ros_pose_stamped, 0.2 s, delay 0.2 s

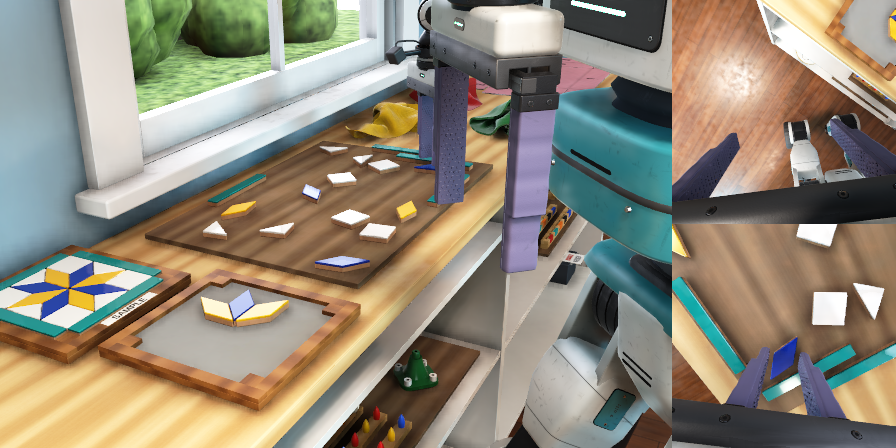R 101 -593 45, 0 0 -100, 14 -99 0, 41. L 340 180 252, 0 0 -100, 0 -100 0, 128. Base. Camera 571 701 485, -20 -90 -39, -97 22 -2
right_pose: {position: {x: 0.1009, y: -0.5932, z: 0.0452}, orientation: {x: -0.997, y: -0.071, z: -0.002, w: 0.002}}
right_gripper: {position: 0.0411}
left_pose: {position: {x: 0.3398, y: 0.1797, z: 0.2518}, orientation: {x: 1.000, y: 0.000, z: 0.000, w: 0.000}}
left_gripper: {position: 0.1280}
base: {forward: 0.0000, left: 0.0000, turn_left: 0.000}

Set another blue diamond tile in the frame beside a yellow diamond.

right_pose: {position: {x: 0.0999, y: -0.5935, z: 0.0414}, orientation: {x: -0.997, y: -0.071, z: 0.000, w: 0.000}}
left_pose: {position: {x: 0.3401, y: 0.1797, z: 0.2516}, orientation: {x: 1.000, y: 0.000, z: 0.000, w: 0.000}}
